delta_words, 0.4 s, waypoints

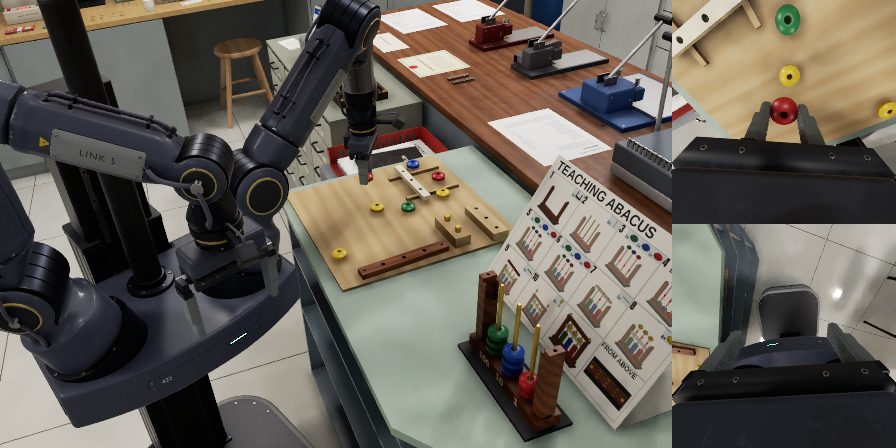R -191 573 644, 0 100 0, -77 0 -63, 110. L 8 766 1313, 0 100 1, -25 1 -97, 34. Base. Camera 1613, -5 57 82, 100 9 0

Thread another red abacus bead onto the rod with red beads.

R right 0 tipaway 0 L right 65 up 24 near 75 cw 8 close 34 B500500500
